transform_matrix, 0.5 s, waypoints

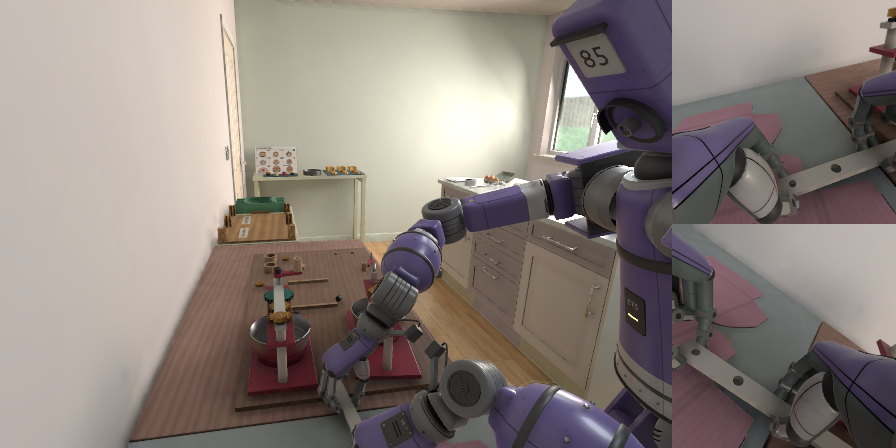R 553 61 29, -3 6 -100, 92 38 0, 17, tips 15 31 124, 24 63 125, 6 62 126, -10 40 61. L 506 178 34, 13 -35 -93, -93 -38 1, 9, tips 15 -29 124, 15 -60 126, 7 -45 63, -10 -43 56. Base. Camera 519 630 542, 9 -96 -28, -100 -9 0
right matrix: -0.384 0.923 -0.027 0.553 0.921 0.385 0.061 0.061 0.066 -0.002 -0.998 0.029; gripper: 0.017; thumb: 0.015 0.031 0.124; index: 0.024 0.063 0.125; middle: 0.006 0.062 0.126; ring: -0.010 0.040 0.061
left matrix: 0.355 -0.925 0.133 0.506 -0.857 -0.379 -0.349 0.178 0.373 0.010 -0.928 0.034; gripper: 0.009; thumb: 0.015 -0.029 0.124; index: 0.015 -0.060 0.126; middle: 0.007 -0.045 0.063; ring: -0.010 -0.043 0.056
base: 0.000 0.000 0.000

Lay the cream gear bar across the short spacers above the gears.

right matrix: -0.383 0.923 -0.027 0.553 0.921 0.384 0.061 0.061 0.067 -0.002 -0.998 0.030; gripper: 0.002; thumb: 0.017 0.053 0.116; index: 0.022 0.053 0.121; middle: 0.006 0.050 0.120; ring: -0.010 0.041 0.057
left gripper: 0.013; thumb: 0.015 -0.026 0.124; index: 0.016 -0.063 0.126
